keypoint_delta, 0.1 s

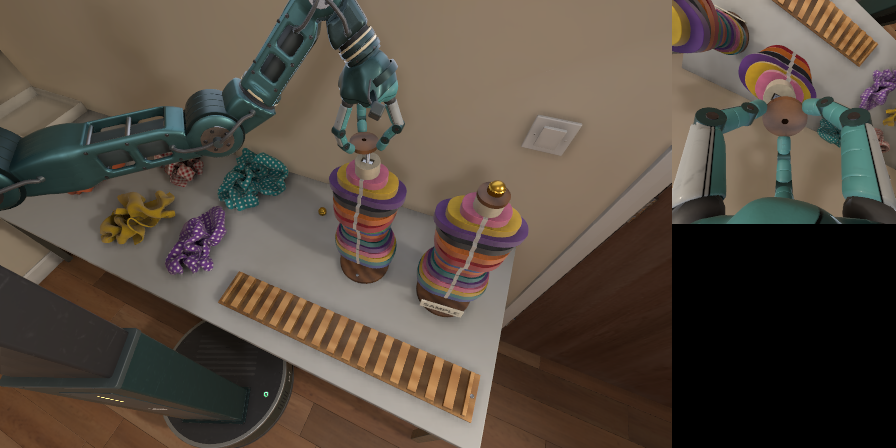R 31 415 485, -2 100 -4, -91 0 42, 50, tips 0 -32 152, 29 17 152, -30 18 152. Base. Camera 1692, -5 82 57, 100 6 0

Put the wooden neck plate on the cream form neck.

R505503494489500511516500500t500508498i489494496m511494497 B500500500
